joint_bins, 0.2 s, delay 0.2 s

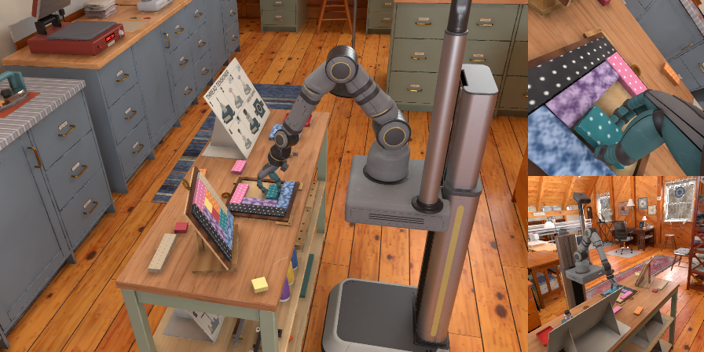R joints -12 30 -10 124 37 5 -33, 442 21 810, -25 -2 -97, 97 0 -25, 35, tips 12 12 105, 18 59 105, 4 60 105. Torso joints 550. Base. Camera 103 1377 1796, 22 -81 -55, -97 -23 -5

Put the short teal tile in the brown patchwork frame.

128 128 128 128 128 128 128 66 128 116 130 128 135 130 128 131 129 128 128 128 128
